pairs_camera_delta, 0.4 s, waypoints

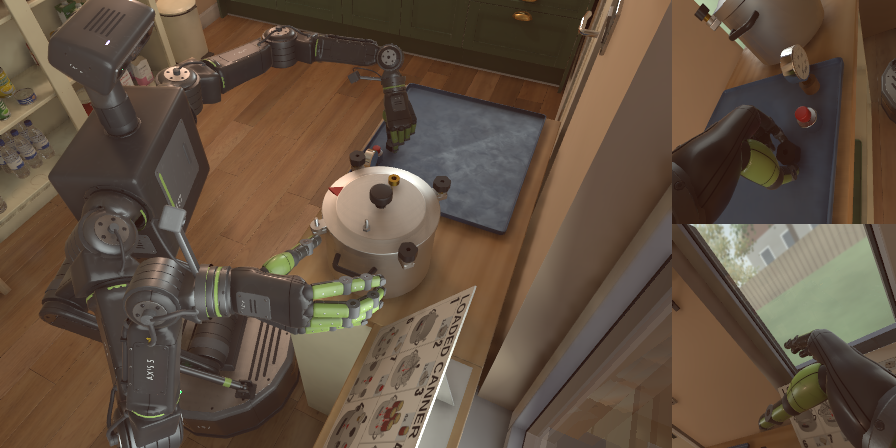R 8 47 595, 77 -33 55, 64 41 -65, 96, tips 15 -12 123, 21 106 124, 4 106 125, -13 107 122, -28 104 102. L 155 -220 1316, 5 64 76, -19 -74 64, 20, tips 15 -22 124, 15 -69 125, 7 -43 74, -10 -40 66, -22 -39 60. Base. Camera 898, -4 -64 -77

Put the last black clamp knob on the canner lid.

R: position x=+0 y=+0 z=+0 index index_x=+0 index_y=+0 index_z=+0 middle middle_x=+0 middle_y=+0 middle_z=+0 ring ring_x=+0 ring_y=+0 ring_z=+0 | L: position x=-2 y=-22 z=-26 rotation rx=+0.0 ry=-0.5 rz=-0.5 grip=-17 thumb thumb_x=+1 thumb_y=-17 thumb_z=-3 index index_x=+2 index_y=+15 index_z=-4 middle middle_x=+0 middle_y=+0 middle_z=-5 ring ring_x=+0 ring_y=+0 ring_z=-5 little little_x=+1 little_y=-1 little_z=-4 | base forward=+0 left=+0 turn_left=+0.0
